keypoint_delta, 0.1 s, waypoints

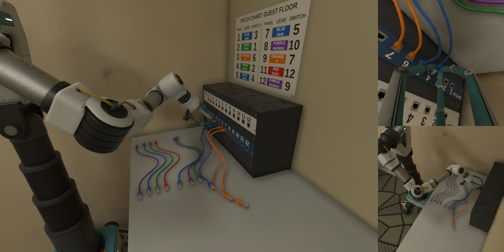R 78 345 823, 52 75 41, -60 -2 80, 7, tips 0 -21 199, 4 2 199, -4 1 199. Base. Camera 1262, -3 40 92, 100 6 0

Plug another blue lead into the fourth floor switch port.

R507504497502502494497501502t500508498i486493494m514494494 B500501500
